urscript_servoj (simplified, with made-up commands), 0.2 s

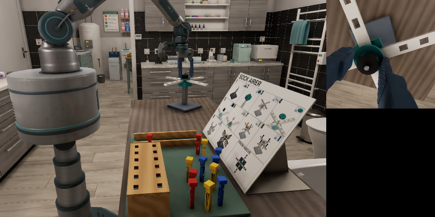R joints -2 48 87 1 44 -68, 657 29 196, 1 1 -100, -94 35 -1, 46. Torso joints 337. Base. Camera -20 -1060 413, 43 85 -31, 89 -46 -1
servoj([-0.0426, 0.8424, 1.5158, 0.0102, 0.7713, -1.1826])
rq_move(124)
set_torso([0.337])
set_base([0.000, 0.000, 0.0000])

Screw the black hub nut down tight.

servoj([-0.0266, 0.8449, 1.5117, 0.0027, 0.7813, -1.7166])
